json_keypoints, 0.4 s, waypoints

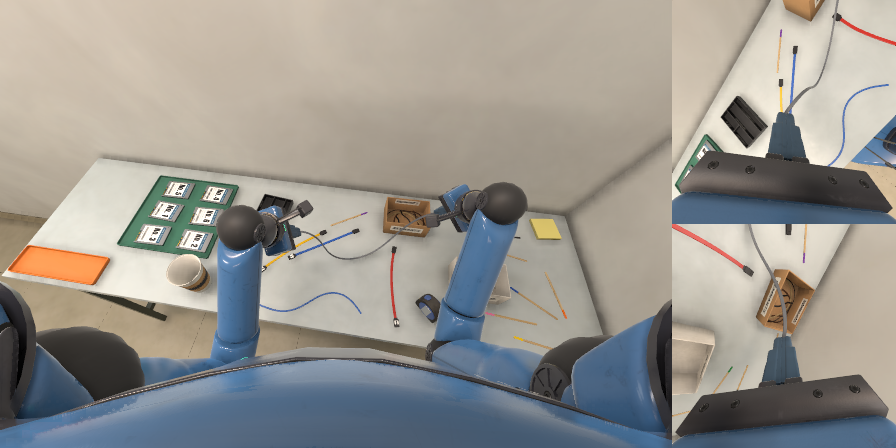R 487 -264 1014, 50 9 -86, 73 50 47, 0. L 417 109 1014, 44 -23 -87, -88 -30 -36, 0. Base. Camera 99 1 1596, 51 1 -86, 2 -100 0
{"right": {"points": [427.6, -274.5, 1117.6, 479.8, -269.0, 1009.2, 494.3, -259.0, 1018.6]}, "left": {"points": [365.2, 137.2, 1118.5, 408.6, 106.5, 1010.4, 426.2, 112.5, 1017.6]}, "base": [0.0, 0.0, 0.000]}

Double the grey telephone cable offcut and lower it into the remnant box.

{"right": {"points": [437.4, -278.0, 1166.0, 503.9, -265.2, 1066.4, 514.9, -252.6, 1077.4]}, "left": {"points": [382.0, 88.2, 1165.1, 434.0, 44.8, 1065.5, 450.6, 43.9, 1076.6]}, "base": [-0.1, -0.2, 0.000]}
